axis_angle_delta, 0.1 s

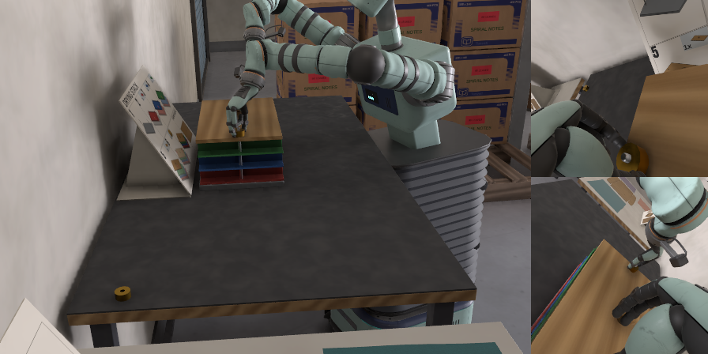R 497 -95 1046, 1 1 -100, 53 85 1, 45, tips 13 11 105, 17 68 105, 3 68 105. L 644 126 977, -1 0 -100, -84 -55 1, 18, tips 13 -18 105, 12 -60 105, 5 -36 62. Base. Camera 1120 1454 1444, -35 -85 -39, -92 39 -3

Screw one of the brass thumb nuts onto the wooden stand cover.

right position: 0.0 0.0 0.0; rotation: -1.00 -0.01 0.01 0.1; gripper: 4.5; thumb: 0.0 -0.1 0.0; index: 0.0 0.0 0.0; middle: 0.0 0.0 0.0
left position: 0.0 0.0 0.0; gripper: 0.0; thumb: 0.0 -0.1 0.0; index: 0.0 0.6 0.0; middle: 0.0 0.0 0.0
base: 0.0 0.0 0.0
